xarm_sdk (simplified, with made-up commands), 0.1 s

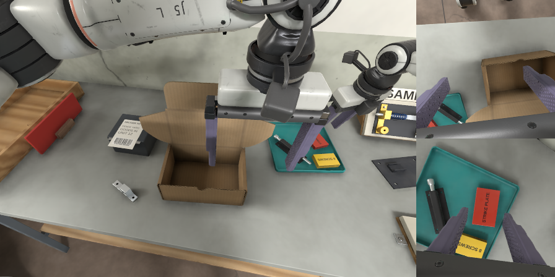R 625 -325 906, 23 8 -97, 34 -94 0, 61. L 369 -55 1052, 0 0 -100, 0 100 0, 128. Base. Head 4 48. Camera 148 6 1353, 66 5 -75, 8 -100 0
right.set_servo_cartesian([624.7, -325.1, 905.6, 179.9, -14.0, 20.0])
right.set_gripper_position(404)
left.set_servo_cartesian([368.8, -54.6, 1052.3, -180.0, 0.0, 180.0])
left.set_gripper_position(850)
base.move(0.0, 0.0, 0.0)
head.move(4.5, 48.4)

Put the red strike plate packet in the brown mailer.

right.set_servo_cartesian([627.3, -325.0, 901.1, 179.9, -14.0, 20.0])
